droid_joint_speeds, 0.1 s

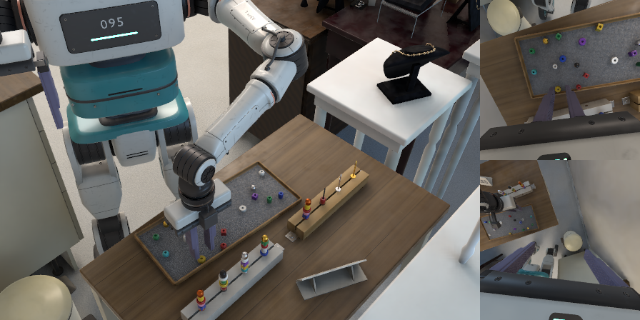R joints 142 36 -114 89 -50 101 -132, 426 -200 384, 0 0 -100, 0 -100 0, 128. L joints 91 17 -105 76 -85 76 -103, 523 80 43, -1 0 -100, -34 94 0, 27. Torso joints 389. Camera 1153 -35 966, -66 21 -72, 30 95 0

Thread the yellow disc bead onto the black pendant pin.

[0.00, 0.00, 0.00, 0.00, 0.00, 0.00, -0.01, 0.00, -0.03, -0.06, 0.00, -0.08, 0.00, -0.01, -0.01, 0.79, 0.000]
